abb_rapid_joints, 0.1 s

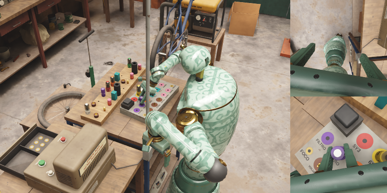R joints 72 59 -80 133 -143 72 11, 425 -150 93, 39 38 -84, 71 -71 0, 26. L joints 84 126 -37 131 -118 153 -163, 152 452 334, 0 -1 -100, 90 -43 1, 110. Torso joints 347. Base. Camera -83 1302 1390, 24 -73 -64, -95 -31 0
T_ROB_R: MoveAbsJ [71.6,59.3,-79.5,132.5,-143.3,72.1,11.2], vmax, fine, tool0;
T_ROB_R: g_MoveTo 25.8;
T_ROB_L: MoveAbsJ [84.0,125.6,-37.5,131.2,-117.7,152.7,-162.5], vmax, fine, tool0;
T_ROB_L: g_MoveTo 110.0;
Set_torso [347.2];
Set_base [0.0,0.0,0.0];

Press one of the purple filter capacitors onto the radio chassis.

T_ROB_R: MoveAbsJ [70.4,58.7,-80.2,131.4,-144.3,71.3,11.4], vmax, fine, tool0;
T_ROB_R: g_MoveTo 0.0;
T_ROB_L: MoveAbsJ [83.7,125.4,-37.2,131.1,-117.7,152.8,-162.4], vmax, fine, tool0;
